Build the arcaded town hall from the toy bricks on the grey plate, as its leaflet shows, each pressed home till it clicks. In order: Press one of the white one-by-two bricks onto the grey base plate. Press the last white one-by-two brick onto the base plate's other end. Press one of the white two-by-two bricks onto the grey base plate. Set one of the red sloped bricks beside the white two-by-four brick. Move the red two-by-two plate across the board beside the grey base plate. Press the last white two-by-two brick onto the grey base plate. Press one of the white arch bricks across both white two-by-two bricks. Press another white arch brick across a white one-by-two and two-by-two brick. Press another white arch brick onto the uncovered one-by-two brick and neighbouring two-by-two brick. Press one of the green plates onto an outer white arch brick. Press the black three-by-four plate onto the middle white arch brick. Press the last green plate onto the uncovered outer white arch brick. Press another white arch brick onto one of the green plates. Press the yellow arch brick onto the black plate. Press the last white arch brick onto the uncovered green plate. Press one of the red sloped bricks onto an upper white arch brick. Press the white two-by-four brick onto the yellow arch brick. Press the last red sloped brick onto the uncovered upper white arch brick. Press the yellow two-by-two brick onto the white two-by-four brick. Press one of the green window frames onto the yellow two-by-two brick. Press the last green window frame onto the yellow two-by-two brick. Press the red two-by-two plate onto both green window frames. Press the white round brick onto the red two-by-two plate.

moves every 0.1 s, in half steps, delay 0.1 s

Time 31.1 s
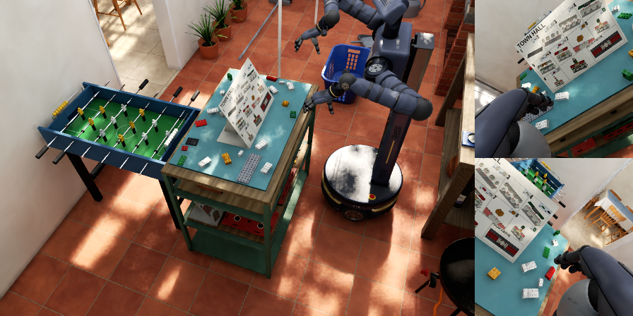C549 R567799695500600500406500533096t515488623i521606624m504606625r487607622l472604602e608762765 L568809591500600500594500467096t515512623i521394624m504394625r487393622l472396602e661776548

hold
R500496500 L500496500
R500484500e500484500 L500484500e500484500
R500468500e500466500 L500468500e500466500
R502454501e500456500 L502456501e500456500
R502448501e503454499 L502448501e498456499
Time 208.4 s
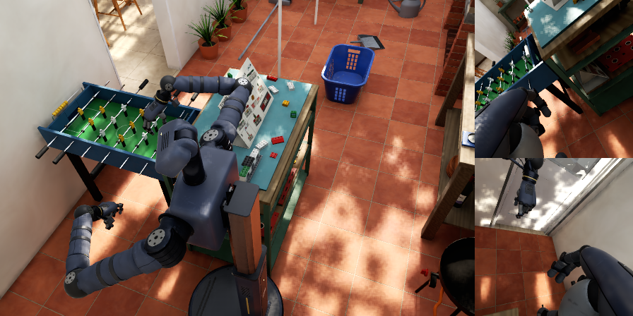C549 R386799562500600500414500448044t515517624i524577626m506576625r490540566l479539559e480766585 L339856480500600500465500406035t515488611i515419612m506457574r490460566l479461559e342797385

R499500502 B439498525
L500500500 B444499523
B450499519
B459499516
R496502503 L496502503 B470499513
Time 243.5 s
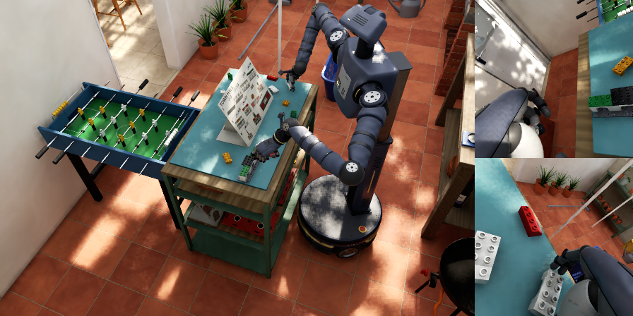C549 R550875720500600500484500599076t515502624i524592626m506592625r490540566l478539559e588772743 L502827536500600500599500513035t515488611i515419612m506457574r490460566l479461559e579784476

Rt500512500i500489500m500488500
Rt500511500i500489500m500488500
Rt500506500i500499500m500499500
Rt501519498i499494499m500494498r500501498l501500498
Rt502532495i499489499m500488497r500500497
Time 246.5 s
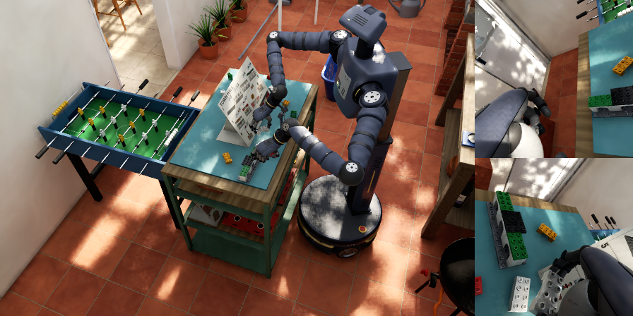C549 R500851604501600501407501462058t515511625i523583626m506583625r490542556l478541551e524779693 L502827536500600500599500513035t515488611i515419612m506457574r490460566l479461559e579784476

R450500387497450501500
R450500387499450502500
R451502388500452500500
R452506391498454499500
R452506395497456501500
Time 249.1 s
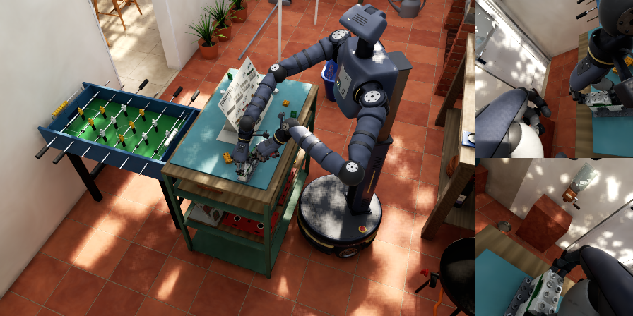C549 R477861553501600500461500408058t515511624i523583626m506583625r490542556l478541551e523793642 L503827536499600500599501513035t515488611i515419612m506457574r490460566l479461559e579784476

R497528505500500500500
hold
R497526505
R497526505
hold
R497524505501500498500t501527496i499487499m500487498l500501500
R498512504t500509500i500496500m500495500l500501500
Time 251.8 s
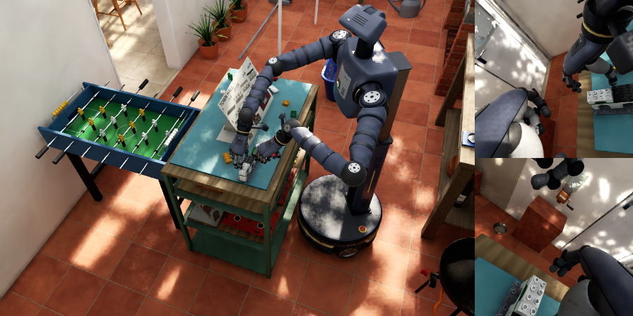C549 R476849554501600499456500410066t515505624i524585626m506588625r490540566l479539560e520785647 L504827533500600500599500513035t515488611i515419612m506457574r490460566l479461559e582783475

R447506574500546500500t499500500i500501500m500499500 L542492445
R441520583502552501500t500507500i500497500m500497500r500500499l500500499 L541492446
R441538583502554501500t500502500i500499500m500499500r500500501l501500500e498502528 L531494457
R444552575500554500500t500507500i500496500m500496500r500500499l500500499e501512516 L521496470
R457560557500548500500t500499500i500499500m500499500r500500501l500500501 L511498485
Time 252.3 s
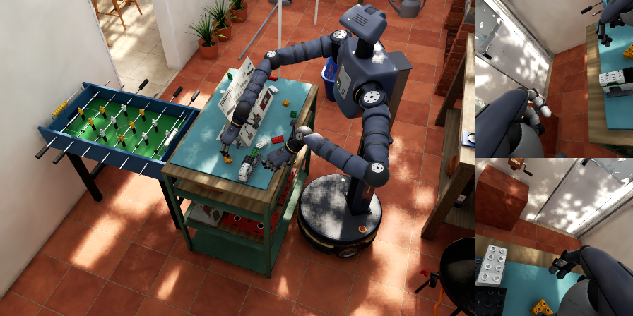C549 R462852574500600500422500437056t515512624i523583626m506583625r490540565l479539559e518783657 L514825520499600500599501513035t515488611i515419612m506457574r490460566l479461559e599777468

R473564538500540500500
R487556518502530501500
R495540506502518501500
R500520500500508500500
hold
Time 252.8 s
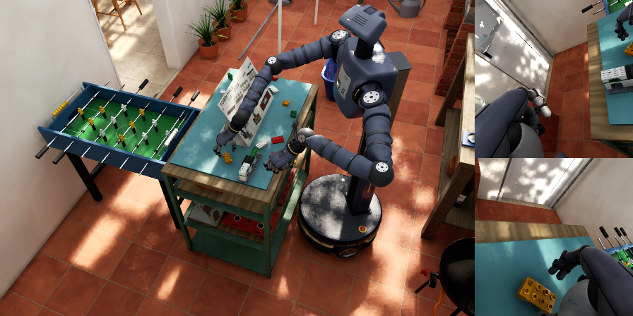C549 R455867583500600500406500466056t515511624i523582626m506582625r490540566l478539560e520791655 L515824518500600500599500513035t515488611i515419612m506457574r490460566l479461559e602776468

L500500500
hold
R501502498t500504500i500496500m500496500
R500518496t500512500i500488500m500488500
R501534494i500488500m500488500
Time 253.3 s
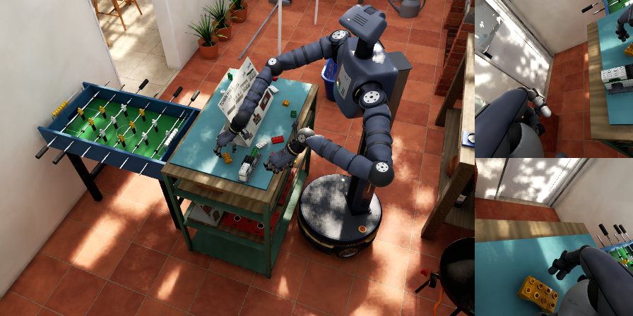C549 R455868583500600500406500467055t515512624i523581626m506581625r490540566l478539560e521792654 L515824518500600500599500513035t515488611i515419612m506457574r490460566l479461559e602776468

R502532496t500511500i500487500m500488500
R500520500t500510500i500488500m500488500
R500510500t500510500i500494500m500495500
Rt500505499i500496499m500498499l500500499
Rt502518495i499492497m500493496r500500497l501500497
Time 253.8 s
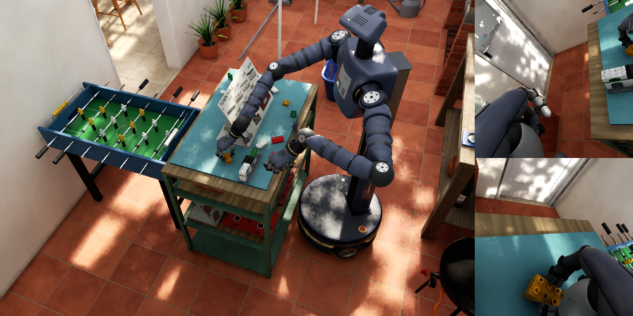C549 R455874582500600500406500467028t515523625i524566627m506566626r490540566l478539560e522795651 L516824518500600500599500513035t515488611i515419612m506457574r490460566l479461559e602776468

R502502501t503528489i498485494m500487493
R502488501t503531488i497483494m499485493r500500497
R502470501500504500500t503533488i497481494m499483494r500500497l501500497e491476509
R510444498500520500500t503533488r500500497
R525426490500536500500r500500497
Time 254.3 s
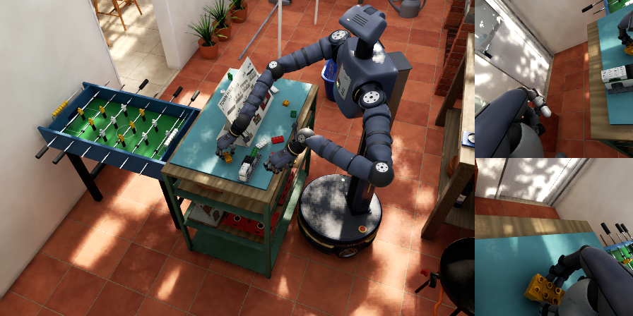C549 R455871582500600500405500468026t515525624i523566625m506566625r490540563l479539557e521793652 L515825518500600500599500513035t515488611i515419612m506457574r490460566l479461559e602776468

R551422476500548500500r500500497l500500498
R574428465500554500500e494460471
R592446455503558499500r500501497l500501498
R598468453503556499500e513504435
R586500459501548498500e523542438
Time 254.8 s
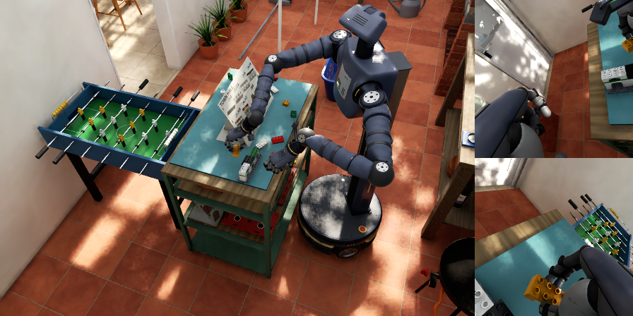C549 R470853575500600499401500512026t515525624i523565626m506565626r491540559l479539553e520784647 L516825518500600500599500513035t515488611i515419612m506457574r490460566l479461559e602776468

R565528471501538498500i498483494r499501499l500501499e530564446
R536540486501522498500e527562466
R511538496500508500500e520546485
R499524502r500501499l500501499e511526496
hold
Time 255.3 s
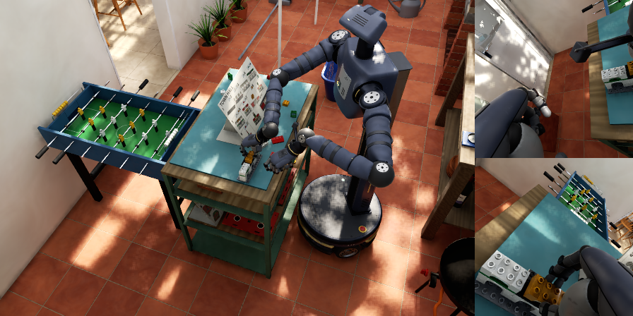C549 R484858569500600500408500540026t515525624i524565626m506565626r490542557l479541552e526797637 L515825518500600500599500513035t515488611i515419612m506457574r490460566l479461559e602776468

hold
hold
R496500494502500501500
R492502489
hold
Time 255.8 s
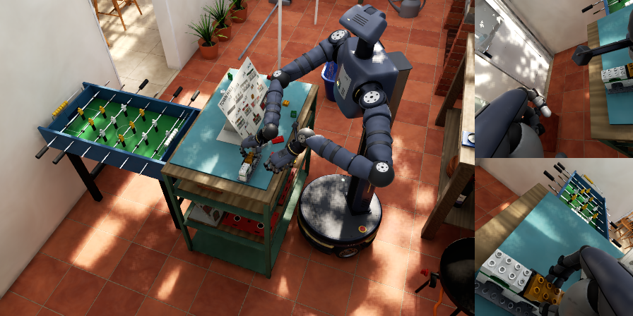C549 R484860568500600500408500540026t515525624i524565626m506565626r490542556l478542551e527798636 L516825518500600500599500513035t515488611i515419612m506457574r490460566l479461559e602776468

R499504497
R500506500
R499506502
R500504500
R500504500
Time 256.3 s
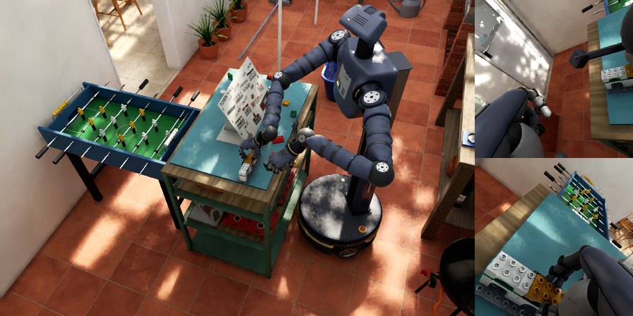C549 R483860567499600501408499540026t515525624i524565626m506565626r490542556l478542551e527798634 L516824518499600500599500513035t515488611i515419612m506457574r490460566l479461559e602776468

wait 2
R500502500t502517496i499491498m500492497
R500500500t499500500i500499500m500499500
Rt500499500i500502500m500501500
R500498500t500498500i500503500m500503500
Rt500497500i500504500m500504500
R502496501t500494500i500508500m500508500r500499502l500499501
R502480501t500487499i500514499m500515499r500497503l500499503
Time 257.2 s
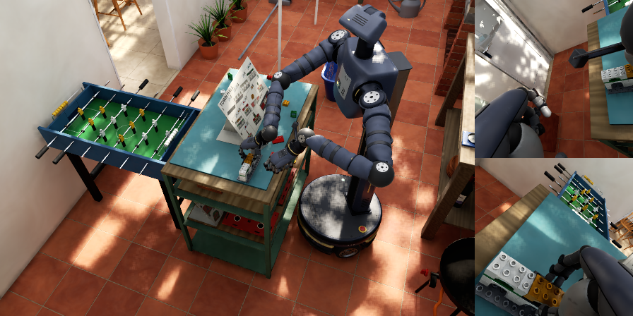C549 R483860567500600501408499540032t515522625i524569626m506569626r490542556l478542551e527798634 L515825518500600500599500513035t515488611i515419612m506457574r490460566l479461559e602776468

R502466501t500490499m500512499r500499506l500499503
R515474496t500494500r500499504l501498506
R530490488m500502500r500500503l500500503
R539500483r500500502l500500503
R538502485498500499500t500501500r500500502l500500502
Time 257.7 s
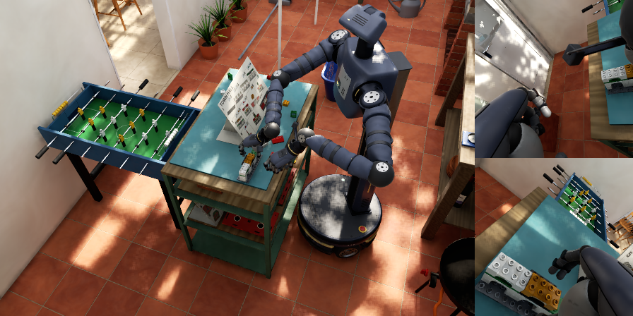C549 R487855566499600500408499540057t515510624i524582625m506582625r490540562l478539557e527796634 L515825518500600500599500513035t515488611i515419612m506457574r490460566l479461559e602776468

R525508490r500500502
R508516497r500500502e503502495
R500520500r500500502l501500501
R499516502
R502516501
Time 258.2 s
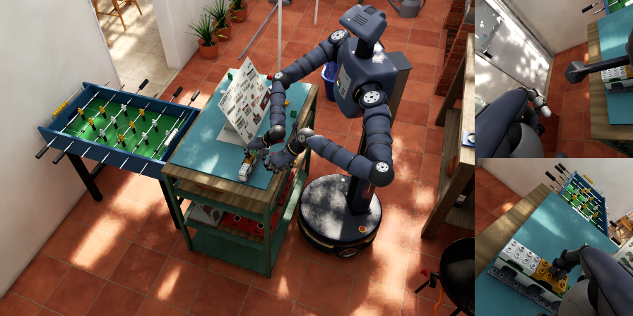C549 R492858564500600500408500540056t515511624i524582625m506582625r490540565l478539559e528798633 L516824518500600500599500513035t515488611i515419612m506457574r490460566l479461559e602776468

R502520501i500501501
R502522501
R501524503
Rm500501502
hold
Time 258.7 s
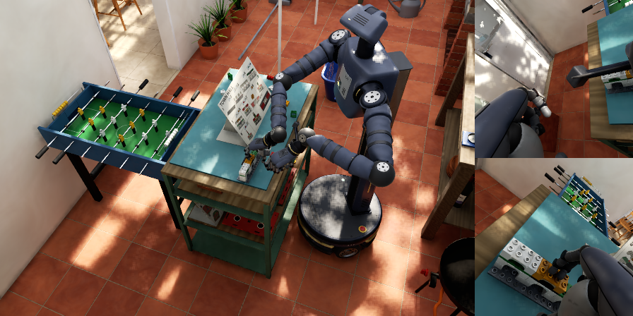C549 R492859564497600500408498540056t515511624i524582625m506582624r490540566l479539559e528799632 L516824518499600500599501513035t515488611i515419612m506457574r490460566l479461559e602776468

hold
R499508502 L494486499
R497492501m501501502 L496466500
R496476503i499500500 L497444501501500498500
R500458509499496497500 L500430500
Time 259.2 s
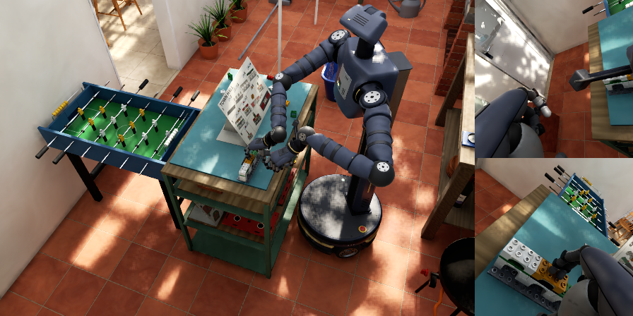C549 R492858563498600500408498540057t515511624i524583626m506583626r490540566l479539559e528799633 L516821518499600500599501513035t515488611i515419612m506457574r490460566l479461559e602776468

R506438525501490498500m500499499e476468537 L502436501
R509422542501486498500e468458558 L501452503
R511414565498484499500i501500500 L501476503
R515414585498482499500 L499494502
R518418597501480498500
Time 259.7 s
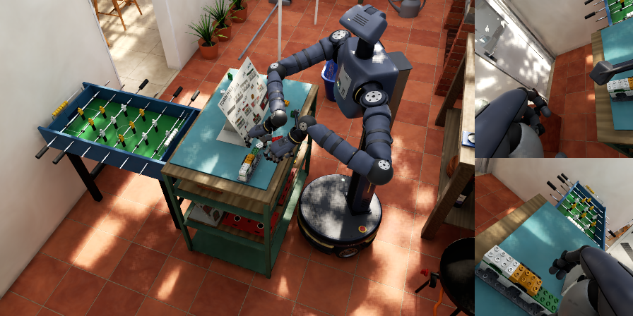C549 R494841572499600500405500531057t515511624i523583626m507582626r490540566l479539559e521790646 L516807518500600500599500513035t515488611i515419612m506457574r490460566l479461559e600773468

R520426602501480498500e489462617
R522434608501480498500e500464622
R522440612503480499500e511466625
R522450617502480501500e526472632
R523456619500480500500e541474633
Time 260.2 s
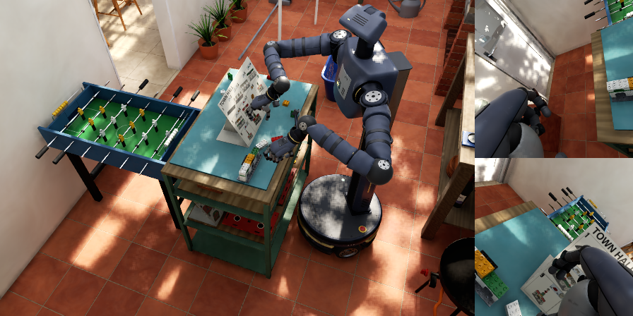C549 R499821601500600500401500513057t515511624i524583626m507582626r490540566l479539559e520781678 L516807518500600500599500513035t515488611i515419612m506457574r490460566l479461559e600773468

R524464622501480498500e558476638
R524470622501480498500e577478641
R524478622501480498500e597482635
R525486625501480498500e620486630
R525494625500480500500e643482623
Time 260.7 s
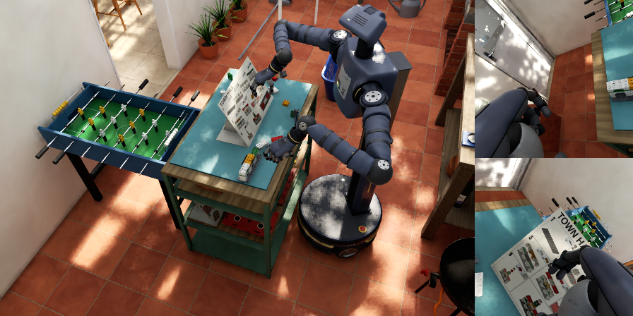C549 R506812634500600500400500493057t515511624i524583626m507583626r490540566l479539559e538775716 L515807518500600500599500513035t515488611i515419612m506457574r490460566l479461559e600773468

R525500625500480500500
R524506627501480498500
R524514627501480498500
R523522624500482500500
R524530622502480501500
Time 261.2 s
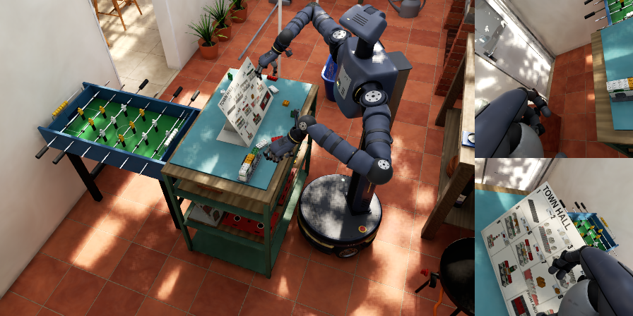C549 R512813668501600500403500474057t515511624i524583626m507583626r490540566l479539559e582769742 L516807518500600500599500513035t515488611i515419612m506457574r490460566l479461559e600773468

R523538619502480501500e623474503
R522546617500480500500
R519554613500480500500
R520566607502480501500
R517580590502480501500
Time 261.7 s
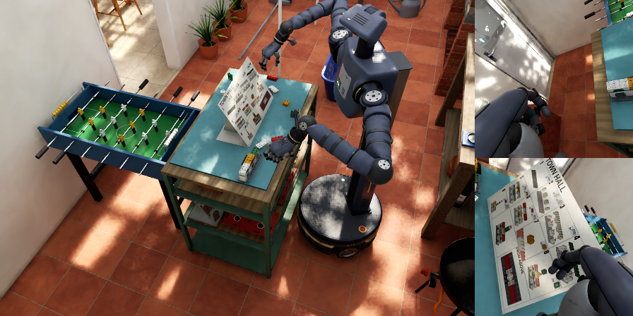C549 R519824700500600499410500457057t515511624i524583626m507583626r490540566l479539559e612761742 L516807518500600500599500513035t515488611i515419612m506457574r490460566l479461559e600773468

R515596571500482500500
R508610539500488500500
R501618512e456524508
R500612500
R498596499
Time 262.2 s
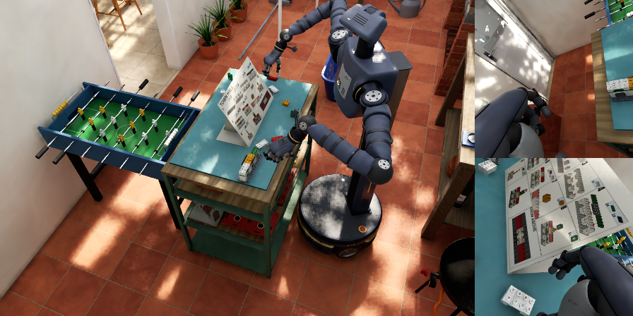C549 R522852716500600499416500446057t515511624i524583626m507583626r490540566l479540559e609764743 L516807518500600500599500513035t515488611i515419612m506457574r490460566l479461559e600773468

R501572498502500501500
R503548499
R502524501
hold
R500500500
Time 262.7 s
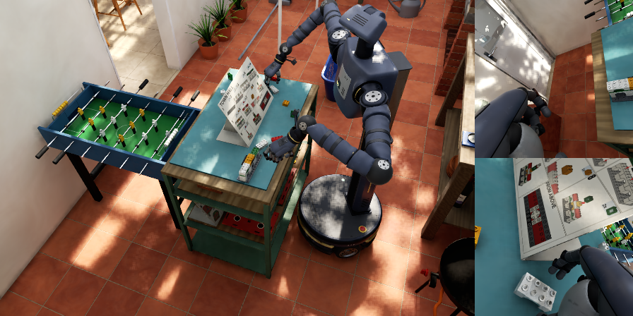C549 R522869716500600500416500446057t515511624i524583626m507583626r490540566l479540559e599768743 L516807518500600500599500513035t515488611i515419612m506457574r490460566l479461559e600773468

hold
R500502500t500504500i500496500m500495500
R499514497t500512500i500488500m500488500
R500526496m500488500
R502526496t500511500i500487500m500487500
R500518500t500510500i500487500m500487500
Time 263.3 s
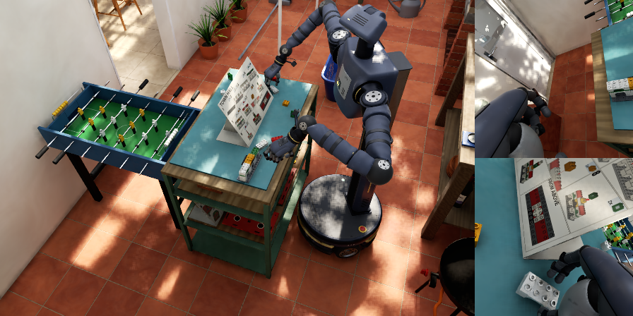C549 R522872716500600500416500446038t515520625i524573626m507573626r490540566l479540559e597769743 L516807518500600500599500513035t515488611i515419612m506457574r490460566l479461559e600773468

R500508500t500510500i500494500m500494500
Rt501505499i499497499m499497499
Rt502518495i498493497m499493496r500501498l500500498
R502500501t503529489i498486495m499486493r500500497
R499486502t503531488i498484495m499484493l500500497
